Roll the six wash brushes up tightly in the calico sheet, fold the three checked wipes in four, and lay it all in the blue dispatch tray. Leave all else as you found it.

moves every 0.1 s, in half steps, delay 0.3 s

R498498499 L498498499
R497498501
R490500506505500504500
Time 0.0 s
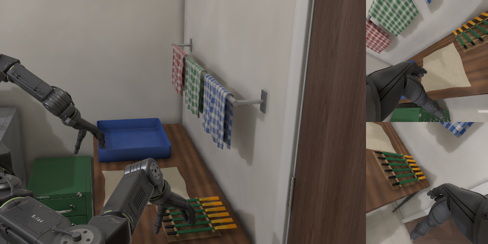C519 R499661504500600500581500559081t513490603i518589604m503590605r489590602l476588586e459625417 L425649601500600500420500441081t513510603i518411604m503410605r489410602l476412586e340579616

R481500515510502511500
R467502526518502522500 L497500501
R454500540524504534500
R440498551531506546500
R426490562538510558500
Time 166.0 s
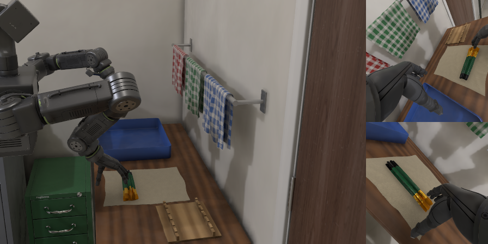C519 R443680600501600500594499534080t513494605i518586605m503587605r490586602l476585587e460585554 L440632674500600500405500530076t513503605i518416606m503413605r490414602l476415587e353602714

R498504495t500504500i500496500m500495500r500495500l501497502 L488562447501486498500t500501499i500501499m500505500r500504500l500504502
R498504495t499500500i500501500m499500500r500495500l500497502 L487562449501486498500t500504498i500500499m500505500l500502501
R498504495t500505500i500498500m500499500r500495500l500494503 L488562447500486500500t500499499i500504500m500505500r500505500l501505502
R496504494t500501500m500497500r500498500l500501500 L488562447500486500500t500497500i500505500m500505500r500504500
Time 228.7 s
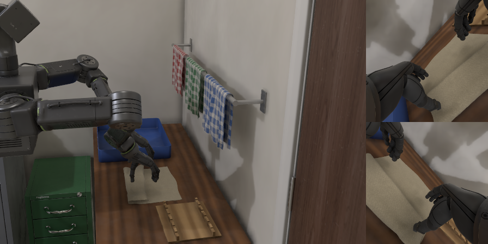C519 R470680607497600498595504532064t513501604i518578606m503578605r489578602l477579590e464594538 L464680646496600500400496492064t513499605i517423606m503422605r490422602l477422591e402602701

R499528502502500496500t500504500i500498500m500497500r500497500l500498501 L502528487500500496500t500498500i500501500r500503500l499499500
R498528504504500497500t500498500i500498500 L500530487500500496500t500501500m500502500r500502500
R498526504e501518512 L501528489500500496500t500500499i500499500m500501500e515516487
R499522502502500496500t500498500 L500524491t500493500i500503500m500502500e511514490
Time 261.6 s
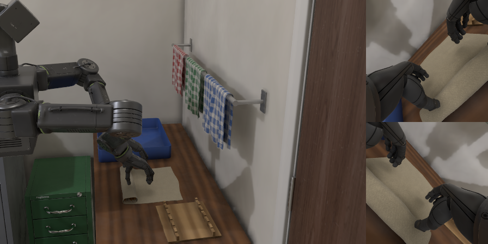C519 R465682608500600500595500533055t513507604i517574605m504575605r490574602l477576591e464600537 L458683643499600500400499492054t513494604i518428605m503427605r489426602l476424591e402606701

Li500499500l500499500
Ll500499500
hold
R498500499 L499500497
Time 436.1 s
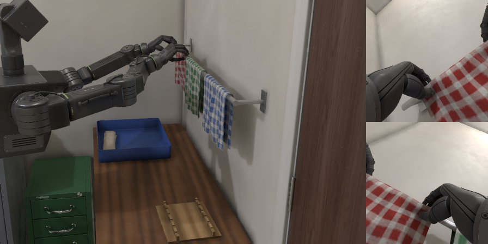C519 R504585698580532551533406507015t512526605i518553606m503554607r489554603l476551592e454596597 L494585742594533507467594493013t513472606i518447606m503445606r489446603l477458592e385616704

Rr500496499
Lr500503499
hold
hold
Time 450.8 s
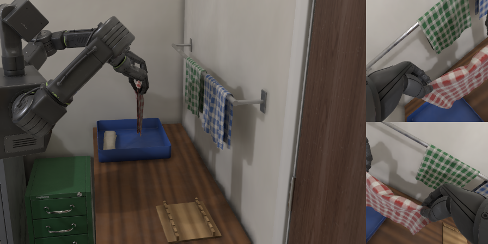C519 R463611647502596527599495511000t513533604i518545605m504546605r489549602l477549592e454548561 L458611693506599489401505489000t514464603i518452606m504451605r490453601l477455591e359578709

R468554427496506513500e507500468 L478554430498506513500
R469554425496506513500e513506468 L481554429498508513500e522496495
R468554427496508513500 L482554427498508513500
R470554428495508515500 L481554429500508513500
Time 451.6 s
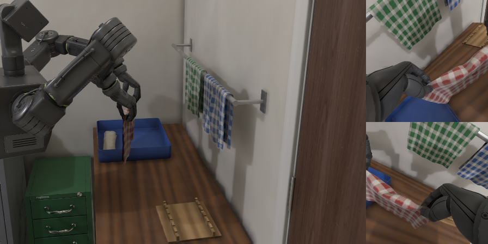C519 R453629624489597523599511503000t513533604i518545605m504546605r489549602l477549592e457548550 L452629670490599488401489497000t514464603i518452606m504451605r490453601l477455591e365578708

R466550468497502510500t501509497e522530509 L473550469499504511500
R467550482497502510500t501505498i500497499m500498499 L470548483500502509500
R469548492498500508500t501504499 L469548492498502508500e498512504
R470544497498500508500 L470544497498500508500
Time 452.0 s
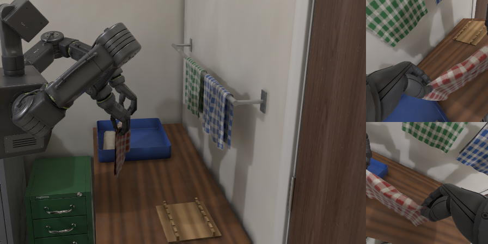C519 R448638614483596522598517500000t512533604i518545605m504546605r489549602l477549592e460551548 L448638661482598488402482500000t514464603i518452606m504451605r490453601l477455591e370579707

R474538499499500506500 L472538498499500506500
R479530497499500506500 L479528499500500504500
R486520498 L486520498
R490512497 L492510498501500503500
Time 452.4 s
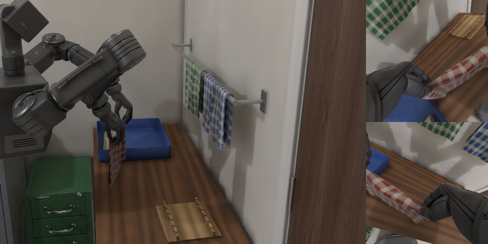C519 R443646613479595521598522499001t513532604i518545605m504546605r489549602l477549592e463556552 L443646660478597488403478501000t514464603i518452606m504451605r490453601l477455591e370581708

hold
hold
hold
R499498497
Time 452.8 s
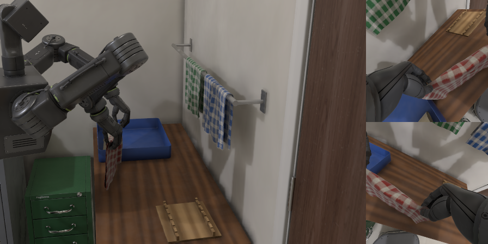C519 R441649613476595521597524499001t513532604i518545605m504546605r489549602l477549592e464558555 L441649660476596488403476501000t514464603i518452606m504451605r490453601l477455591e369582708

hold
hold
hold
R500498500 L498500499
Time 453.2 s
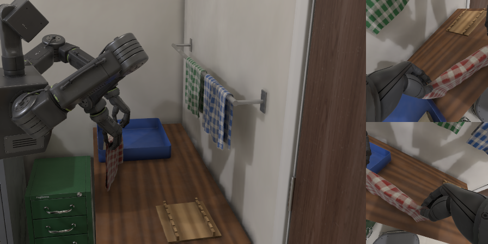C519 R441649613476595521597524499001t513532604i518545605m504546605r489549602l477549592e464558555 L441649660476596488403475500000t514464603i518452606m504451605r490453601l477455591e369582708

hold
hold
R498500499
hold
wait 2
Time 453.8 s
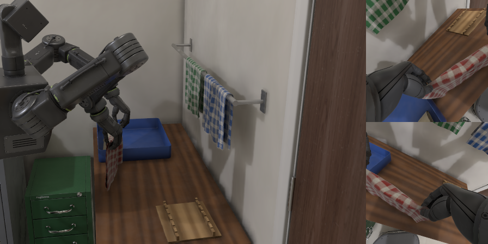C519 R441649613476595521597524499001t513532604i518545605m504546605r489549602l477549592e464558555 L441649660476596488403476500000t514464603i518452606m504451605r490453601l477455591e369582708

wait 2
R501502498 L501500498
R504504497502500501500 L504504497
R510510498 L510508498
R515514496501500503500 L515514496499500502500
R520520496 L520518496501500503500
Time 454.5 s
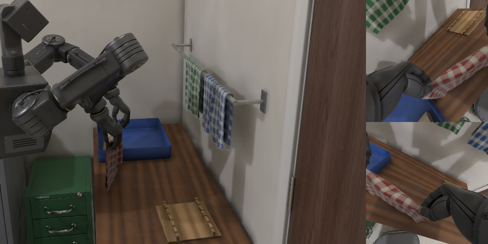C519 R441649613476595521597524499001t513532604i518545605m504546605r489549602l477549592e464559555 L441650660476596488403476500000t514464603i518452606m504451605r490453601l477455591e369582708

R524524496501500503500 L524522496500500504500
R528528498501500503500e524534483 L528526498
R530530497500500504500e530546475 L530528497500500504500
R535532497499500506500e531552473 L533532496500500504500
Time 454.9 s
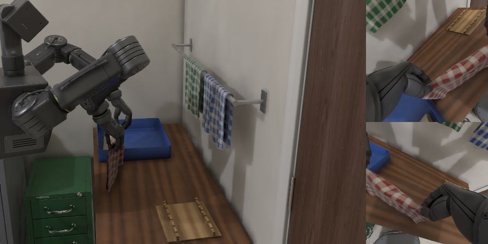C519 R443651613475595521597525500001t513532604i518545605m504546605r489549602l477549592e466561554 L443652660475596488403475501000t514464603i518452606m504451605r490453601l477455591e372583708

R538534499501500507500e532556466 L538534496499500506500
R541538498501500507500e531562464 L541536498501500507500
R544540497501500507500 L543538498501500507500
R544542497501500507500 L544540497501500507500
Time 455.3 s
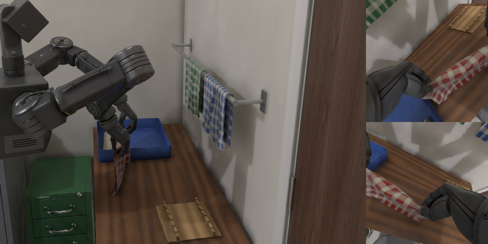C519 R448656613473594521596528500001t513532604i518545605m504546605r489549602l477549592e470567551 L448656660472595488404472501000t514464603i518452606m504451605r490453601l477455591e378585706

R546542498501500507500e517552473 L546540498501498507500
R546542498501500507500e517558468 L546540498501498507500
R546540498501500507500e515554469 L545542499501500507500
R546540498500500509500 L545542499501500507500
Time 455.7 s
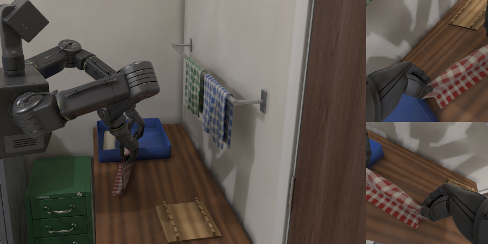C519 R455663613468593521595532500001t513532604i518545605m504545605r489549602l477549592e474576546 L455663660468594488405468501000t514464603i518452606m504451605r490453601l477455591e387587703

R546540498500500509500 L543540498501500507500
R545538499500500509500 L543538498501500507500
R543538498501500507500e506538487 L543536498499500506500
R543536498501502507500e506544483 L543536498499500506500
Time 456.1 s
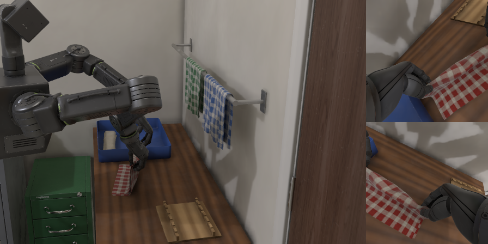C519 R462670613464591521593537500001t513532604i518545605m504545605r489549602l477549592e476584541 L463670660463592488407463500000t514464603i518452606m504451605r490453601l477455591e396592699

R543536498501502507500e505544489 L543536498501500507500
R546536498501500507500 L543536498500500509500
R545534499501500507500 L543534498501500507500
R543534498501500507500 L543536498501500507500
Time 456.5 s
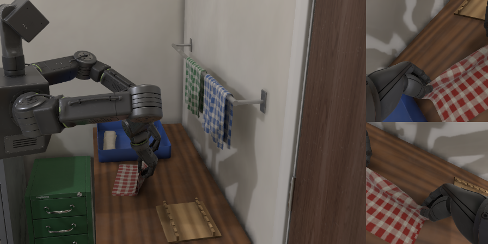C519 R470676613459589521591542500001t513532604i518545605m504545605r489549602l477549592e477590539 L470676660459590488409459500000t514464603i518452606m504451605r490453601l477455591e403597694

R543534498501500507500 L543534498501500507500
R543532498501500507500 L542534500501500507500
R540532499499500506500 L541530498501500507500
R538526500499500506500 L537528498501500507500
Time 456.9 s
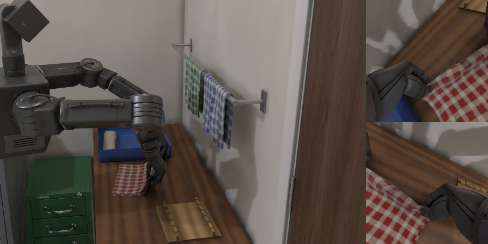C519 R477682613455587521589546500001t513532604i518545605m504545605r489549602l477549592e478595538 L477682660455588488411454500000t514464603i518452606m504451605r490453601l477455591e410604687

R534524499499500506500 L534524499
R529518499499502506500 L529518499500500504500
R525514499500500504500 L522514500500500504500
R518508500501500503500 L516508499
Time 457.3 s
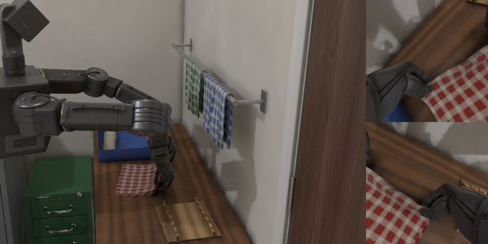C519 R484688613451585521587550500001t513532604i518545605m504545605r489549602l477549592e478600538 L485687660450586488414450500000t514464603i518452606m504451605r490453601l477455591e417611677

R511504501 L508504497
R504502500
L498500499
hold
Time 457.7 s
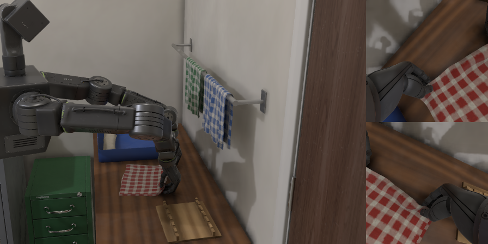C519 R489690613449583521585553500001t513532604i518545605m504545605r489549602l477549592e478602539 L489690660448584488415447501000t514464603i518452606m504451605r490453601l477455591e421617667

hold
hold
hold
hold
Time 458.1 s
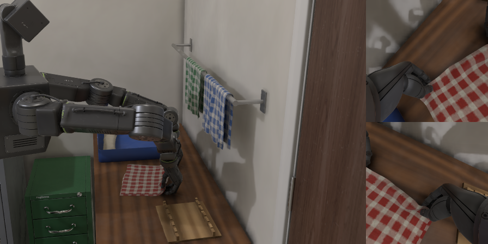C519 R490691613448583521585553500001t513532604i518545605m504545605r489549602l477549592e478603539 L490691660448584488415447500000t514464603i518452606m504451605r490453601l477455591e422618665

R497498501 L493496501
R495498502
hold
L493498501
R497498501
hold
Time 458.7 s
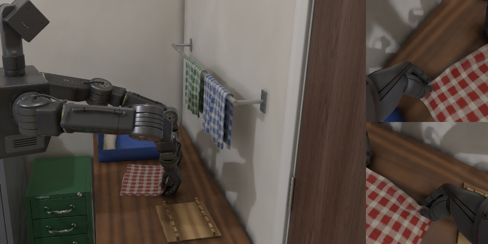C519 R490691613449583521585553500001t513532604i518545605m504545605r489549602l477549592e478603539 L490690660448584488415447500000t514464603i518452606m504451605r490453601l477455591e422617665

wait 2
Lr500499500
R498498499499500497500t500503499i500499499m500499500 L496498500499500497500t500495498i499505498l500499500
R500498500498500495500t500499500i500502500m500502500r500501500l499501500 L498498499501500494500t499503500i499501499m499500500r500498501l500496500
R502498501499500488500t500497500i500504500m500504500l499503500 L500498500500500487500t499507501i500498499m500499500r500497501l499494500
R503498499499500479500l500502500 L500498500501500480500t499508502i500497500m500498501r500497501l500494500
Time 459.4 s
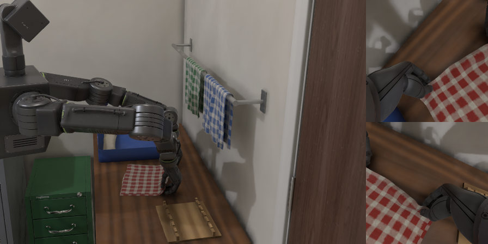C519 R489691613449583521585553500001t513532604i518545605m504545605r489549602l477549592e478603539 L490690660448584488415447500000t514464603i518452606m504451605r490453601l477455591e422617666

R504498500500502473500t500495500i500505500m500505500r500503500l500503500 L500498500500500473500t500508501i500496500m500497500r500497500l500495500e477482553
R504498500500500469500t500497500i500503500 L502498501500500469500i500497500m500497500r500497500l500496500
R504498500500500467500t500496500i500504500m500504500r500504500l500504500e500508500 L503498499499500466500i500497500m500497500r500497500l500497500
R507498499500500467500t500497500e499524493 L504498500499500466500t500502500r500497500l500497500
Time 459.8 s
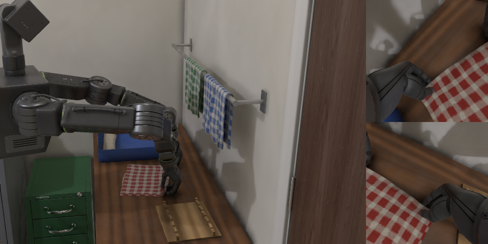C519 R490691613453586521588548500006t512530604i518549605m504549605r489550602l477552592e478602540 L490691660453587488412452500006t512469604i518451605m503450605r490450602l477449591e420616670

R509498500500500467500t500496500i500504500m500504500r500504500l500504500 L507498499498500468500t500503500i500496500m500497500r500496500l500496500
R511498501500500469500 L509496500500500469500t500503500
R511498501501500470500t500495500i500505500m500504500r500504500l500505500 L510498498499500471500t500505500i500496500m500495500r500496500l500496500
R511498501500500471500t500497500i500503500l500503500 L510496498500500473500t500503500m500497500l500498500
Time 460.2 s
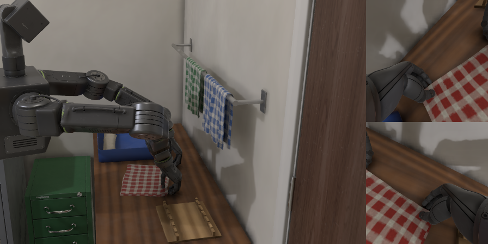C519 R492691613471593521596529500016t512525604i518553605m504554605r489554602l477556592e478603539 L492691660471595488404471500016t513475604i518446605m503446605r490446602l477444591e415612680

R511494501501500474500t500495500i500505500m500505500r500505500l500505500 L509494500499498475500t500505500i500495500m500495500r500495500l500496500e495492511
R509488500500500478500t500497500i500502500m500503500r500503500l500502500 L509488500500500478500t500503500i500498500m500498500r500498500l500498500
R505478498t500495500i500504500m500504500r500504500l500504500 L504478500t500505500i500496500m500496500r500496500l500496500
R503468499 L501468498500500491500t500503500
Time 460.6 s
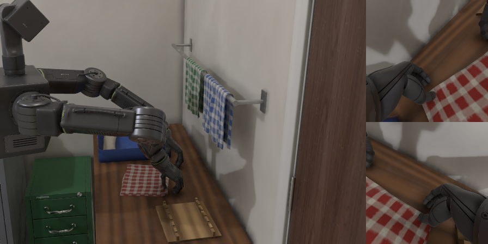C519 R495691613486597521599515500024t512521604i518558605m504558605r489558602l477560592e478605539 L495691660485598488401485500024t513479604i518442605m503442605r490442602l477440591e413611683

R497460501499498497500t500496500i500504500m500504500r500503500l500504500e502472496 L493458497499498497500t500504500i500496500m500496500r500496500l500496500
R494454504499492502500 L485454495499494502500t500502500
R492454507499484502500t501498500i500502500r500502500l500502500 L474454494498488504500t500503500i500497500m500497500r500498500l500497500
R490458511499476502500t501498500i500502500m500502500r500503500l500502500 L461458493500482504500r500498500
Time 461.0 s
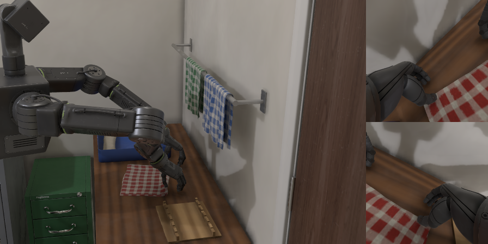C519 R496688613495598521600505500033t512516604i518562605m504562605r489563602l477564592e478604539 L496688660495599488400495500033t512483604i518438605m503438605r490437602l477436591e412608685

R489464514497468501500 L452464490499476502500t500502500m500498500l500498500e482448518
R487466518496462500500t500498500i500502500m500502500l500502500 L444466487499474502500t500502500i500498500m500498500r500498500l500498500e479456521
R484468519496458500500 L443468486499472502500e477460520
R484468519496456500500t500498500i500502500m500502500r500502500l500502500 L440468487499470502500t500502500i500498500r500498500l500498500
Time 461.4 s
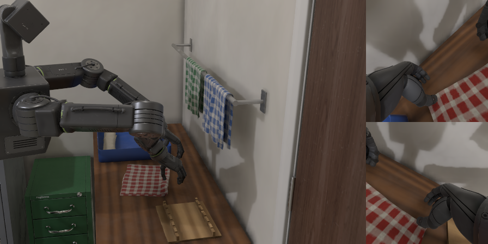C519 R495681614493598520600506507039t513514604i518565605m504565605r489566602l477567592e478599538 L493681659495599487400494495039t512486604i518435605m503435605r490435602l477433591e409602688

R486468520496456500500m500501500 L440468487499468502500m500499500
R487468518496456500500t500498500i500502500m500502500l500502500 L440468487499468502500t500502500i500498500m500498500r500498500
R486468520496458498500m500501500 L441468485499470502500l500499500
R486468520496458498500t500498500i500502500m500502500r500502500e498486499 L440470487499470502500t501502500m500498500r500498500l500498500
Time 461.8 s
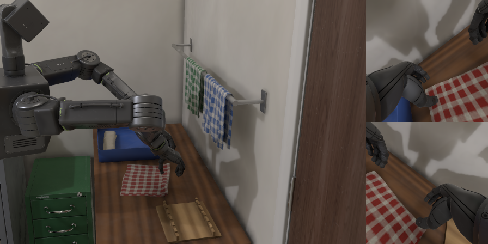C519 R493676617489598515596507529043t513512604i518567605m504567605r489567602l477569592e478595537 L485676657496599486402493479043t512488604i518433605m503433605r490433602l477430591e405595692

R486468520496458498500m500501500e498488499 L440470487499470502500l500499500
R486470520497458501500t500498500m500502500l500501500 L442470487499470502500t500502500i500498500r500498500l500499500
R487472518497460501500m500501500 L446472487499472502500m500499500
R488474516497464501500 L452476488499476502500t500501500
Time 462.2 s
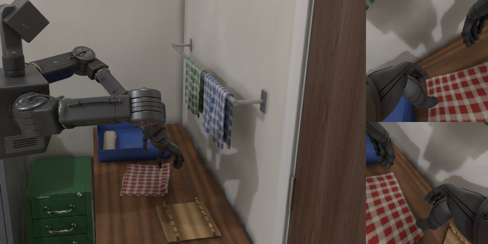C519 R491671620486599510586507551047t513510604i518569605m504569605r489569602l477572592e477591537 L475671655498599485408493463047t512490604i518431605m503431605r490431602l477429591e400592695

R489480513498472499500 L462480491499482502500
R492486507498482499500 L472486493499486502500
R496492505498490499500
hold
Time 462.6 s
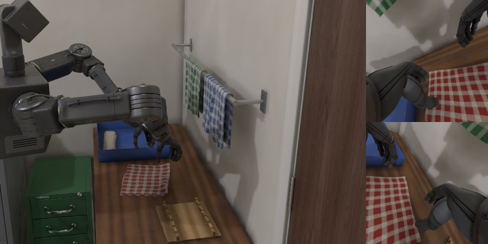C519 R489666623484599504572508569049t513508604i518570605m503570605r489570602l477573592e477588537 L466666653500599485415492448050t513492604i518429605m503430605r490429602l477427591e397590697

R498498499500498500500
hold
hold
hold
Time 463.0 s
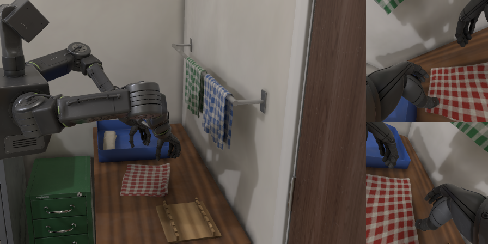C519 R489665624484599502566509575050t513508604i518570605m503570605r489570602l477573592e477586538 L463665652501599484418491443050t513492604i518429605m503430605r490429602l477427591e397589698

hold
hold
L499500497
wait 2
L500500500
Le504494497
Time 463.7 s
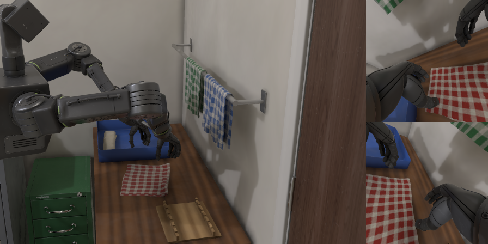C519 R489665624484599502566509575050t513508604i518570605m503570605r489570602l477573592e477586537 L463665652500599484418491443050t513492604i518429605m503430605r490429602l477427591e397589698

hold
L498498499
R497500501500498500500 L496500498500498500500
R496502503500496500500 L495502496500494500500
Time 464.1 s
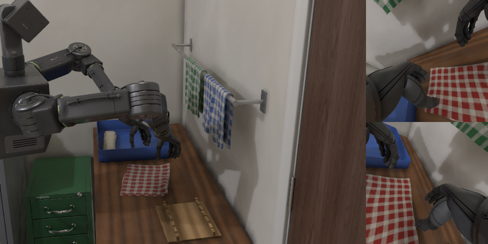C519 R489665624484599502566509575050t513508604i518570605m503570605r489570602l477573592e477586537 L463665652500599484418491443050t513492604i518429605m503430605r490429602l477427591e397589697

R497506505503488499500 L493506492501488498500
R497512510503480499500 L489512486503480499500
R498518514504472497500 L485518481504472497500
R495522520504464497500e505530513 L481522475505466498500e538512472
